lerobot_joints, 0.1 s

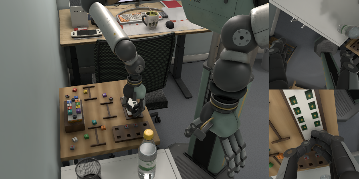R joints 67 33 -106 112 -70 -29 27, 362 -133 858, 1 0 -100, -76 65 -1, 0, tips 0 -5 142, 23 2 144, 0 9 146, -23 3 145. L joints -51 133 38 114 -61 15 -120, 484 309 1094, 0 0 -100, 0 -100 0, 126, tips 0 76 145, 23 -74 147, 0 -74 147, -23 -74 147. Torso joints 871. Camera 935 525 1629, -53 -60 -60, -76 65 1
{"right_j1.pos": 66.9, "right_j2.pos": 33.4, "right_j3.pos": -105.6, "right_j4.pos": 112.3, "right_j5.pos": -70.3, "right_j6.pos": -29.0, "right_j7.pos": 26.9, "right_grip.pos": 0, "right_thumb_x.pos": 0.0, "right_thumb_y.pos": -4.9, "right_thumb_z.pos": 142.5, "right_index_x.pos": 23.0, "right_index_y.pos": 2.0, "right_index_z.pos": 143.7, "right_middle_x.pos": 0.0, "right_middle_y.pos": 9.1, "right_middle_z.pos": 145.9, "right_ring_x.pos": -23.0, "right_ring_y.pos": 3.4, "right_ring_z.pos": 144.8, "left_j1.pos": -50.5, "left_j2.pos": 133.3, "left_j3.pos": 38.3, "left_j4.pos": 114.3, "left_j5.pos": -60.8, "left_j6.pos": 15.4, "left_j7.pos": -120.5, "left_grip.pos": 100, "left_thumb_x.pos": 0.0, "left_thumb_y.pos": 75.7, "left_thumb_z.pos": 144.9, "left_index_x.pos": 23.0, "left_index_y.pos": -74.1, "left_index_z.pos": 146.5, "left_middle_x.pos": 0.0, "left_middle_y.pos": -74.1, "left_middle_z.pos": 146.5, "left_ring_x.pos": -23.0, "left_ring_y.pos": -74.1, "left_ring_z.pos": 146.5, "t1.pos": 871.5}

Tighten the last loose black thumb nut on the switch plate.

{"right_j1.pos": 66.7, "right_j2.pos": 33.4, "right_j3.pos": -105.7, "right_j4.pos": 112.2, "right_j5.pos": -70.4, "right_j6.pos": -28.8, "right_j7.pos": 27.3, "right_grip.pos": 17, "right_thumb_x.pos": 0.0, "right_thumb_y.pos": -21.7, "right_thumb_z.pos": 145.0, "right_index_x.pos": 23.0, "right_index_y.pos": 17.2, "right_index_z.pos": 146.2, "right_middle_x.pos": 0.0, "right_middle_y.pos": 19.8, "right_middle_z.pos": 146.4, "right_ring_x.pos": -23.0, "right_ring_y.pos": 19.8, "right_ring_z.pos": 146.8, "left_j1.pos": -50.5, "left_j2.pos": 133.3, "left_j3.pos": 38.3, "left_j4.pos": 114.3, "left_j5.pos": -60.8, "left_j6.pos": 15.4, "left_j7.pos": -120.4, "left_grip.pos": 100, "left_thumb_x.pos": 0.0, "left_thumb_y.pos": 75.7, "left_thumb_z.pos": 144.9, "left_index_x.pos": 23.0, "left_index_y.pos": -74.1, "left_index_z.pos": 146.5, "left_middle_x.pos": 0.0, "left_middle_y.pos": -74.1, "left_middle_z.pos": 146.5, "left_ring_x.pos": -23.0, "left_ring_y.pos": -74.1, "left_ring_z.pos": 146.5, "t1.pos": 871.4}
